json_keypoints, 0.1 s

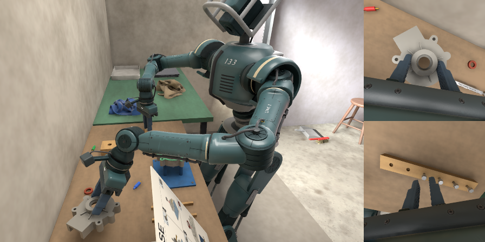R 379 -190 77, -1 0 -100, 30 -95 0, 20. L 637 258 113, 52 -1 -86, -2 -100 0, 52. Base. Camera 606 782 598, -34 -83 -44, -93 37 2
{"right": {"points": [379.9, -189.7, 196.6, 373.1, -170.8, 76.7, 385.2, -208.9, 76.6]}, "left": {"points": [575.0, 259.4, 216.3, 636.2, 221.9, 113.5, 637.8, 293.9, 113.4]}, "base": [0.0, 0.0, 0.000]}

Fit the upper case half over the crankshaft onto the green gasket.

{"right": {"points": [379.6, -189.8, 196.7, 372.8, -170.9, 76.8, 385.0, -209.0, 76.7]}, "left": {"points": [562.1, 263.7, 234.3, 607.6, 211.4, 131.5, 631.2, 268.8, 131.4]}, "base": [0.1, 0.1, 0.000]}
